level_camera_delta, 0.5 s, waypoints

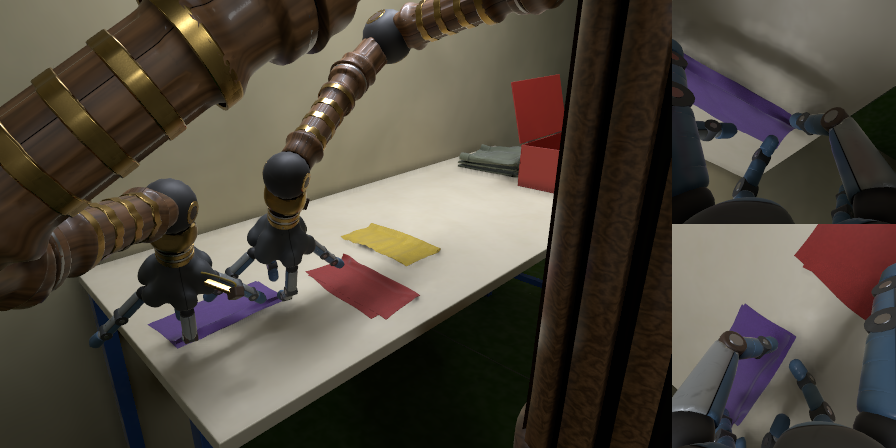R -142 485 907, -17 93 33, 42 37 -83, 31, tips 0 -25 179, 143 0 160, 0 25 179, -146 0 158. L -299 485 764, -16 93 34, 41 37 -83, 30, tips 0 25 179, 146 0 158, 0 -25 179, -146 0 158. Base. Camera 533, -1 36 93, 100 4 0

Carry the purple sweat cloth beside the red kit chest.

R510458495498503499501t500500500i503500497m500500500r500500500 L499456481498500499501t500501500i500500500m500500500r500500500 B500500500
